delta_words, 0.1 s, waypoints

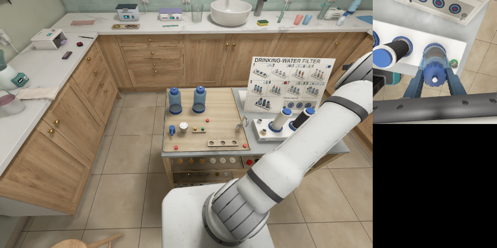R 676 511 489, 0 100 0, 94 -1 34, 41. Base. Camera 702, 0 80 61, 100 0 0

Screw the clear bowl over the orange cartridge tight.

R up 1 away 1 cw 10 tipleft 1 close 8 B500500499
